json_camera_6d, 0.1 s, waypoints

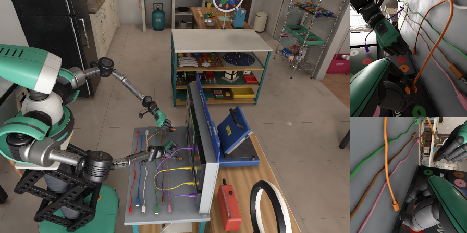R 10 221 1361, 75 48 45, -7 -63 78, 12, tips 15 28 124, 16 66 126, 6 44 74, -10 41 66, -21 39 60. L -26 76 1464, 76 48 44, -7 -62 78, 2, tips 15 -34 124, 16 -58 126, 7 -45 63, -10 -43 56, -22 -42 51. Base. Camera 1840, 2 -78 -62
{"right": {"position": [0.010, 0.221, 1.361], "rotation": [-0.655, 0.617, 0.436, -0.071, -0.625, 0.777], "gripper": 0.012, "thumb": [0.015, 0.028, 0.124], "index": [0.016, 0.066, 0.126], "middle": [0.006, 0.044, 0.074], "ring": [-0.010, 0.041, 0.066], "little": [-0.021, 0.039, 0.060]}, "left": {"position": [-0.026, 0.076, 1.464], "rotation": [-0.650, 0.622, 0.437, -0.068, -0.620, 0.782], "gripper": 0.002, "thumb": [0.015, -0.034, 0.124], "index": [0.016, -0.058, 0.126], "middle": [0.007, -0.045, 0.063], "ring": [-0.010, -0.043, 0.056], "little": [-0.022, -0.042, 0.051]}, "base": [0.000, 0.000, 0.000]}

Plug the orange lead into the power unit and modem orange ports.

{"right": {"position": [0.009, 0.236, 1.373], "rotation": [-0.655, 0.614, 0.439, -0.066, -0.626, 0.777], "gripper": 0.012, "thumb": [0.014, 0.028, 0.124], "index": [0.015, 0.066, 0.126], "middle": [0.006, 0.043, 0.074], "ring": [-0.010, 0.041, 0.066], "little": [-0.021, 0.039, 0.060]}, "left": {"position": [-0.026, 0.076, 1.463], "rotation": [-0.650, 0.622, 0.437, -0.068, -0.620, 0.782], "gripper": 0.001, "thumb": [0.016, -0.044, 0.121], "index": [0.018, -0.048, 0.123], "middle": [0.007, -0.045, 0.062], "ring": [-0.011, -0.042, 0.056], "little": [-0.022, -0.042, 0.051]}, "base": [0.000, 0.000, 0.000]}
